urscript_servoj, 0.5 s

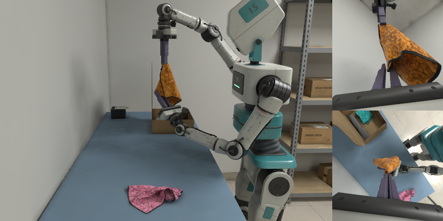R joints 143 4 -136 45 -29 107 161, 501 -134 494, 0 0 -100, -72 69 0, 2. L joints 22 -10 -37 76 -12 32 -157, 534 -167 325, 48 -60 64, -78 -63 0, 13. Torso joints 402. Base. Camera 527 1413 611, -2 -97 -24, -100 2 0
servoj([2.5042, 0.0779, -2.3774, 0.7812, -0.5013, 1.8752, 2.8021]) # right
rq_move(250) # right
servoj([0.3773, -0.1755, -0.6525, 1.3336, -0.2125, 0.5639, -2.7432]) # left
rq_move(230) # left
set_torso([0.402])
set_base([0.000, 0.000, 0.0000])

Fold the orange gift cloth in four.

rq_move(252) # right
servoj([0.3771, -0.1792, -0.6526, 1.3303, -0.2137, 0.5647, -2.7454]) # left
rq_move(243) # left
set_base([0.000, 0.000, -0.0002])
